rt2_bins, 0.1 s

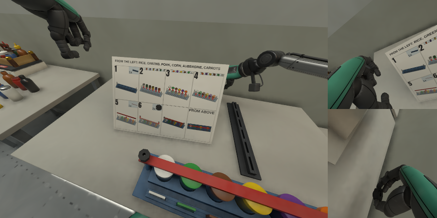R 630 -307 103, 40 -21 -89, 46 89 0, 21, tips 15 29 124, 24 65 126, 6 65 125, -10 42 56, -22 42 51. L 480 200 308, -1 1 -100, -100 0 1, 25, tips 16 -19 106, 16 -74 107, 6 -43 74, -10 -41 66, -22 -39 59. Base. Head -2 34. Camera 161 -3 411, 72 -3 -70, -4 -100 1

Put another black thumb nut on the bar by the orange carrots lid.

0 128 128 129 128 128 128 238 128 128 128 128 128 128 128 128 128 128 128 128 128 128 128 128 128 128 128 128 128 187 128 128 128 128 128 128 128 128 128 128 128 128 128 128 128 128 128 128 128 128
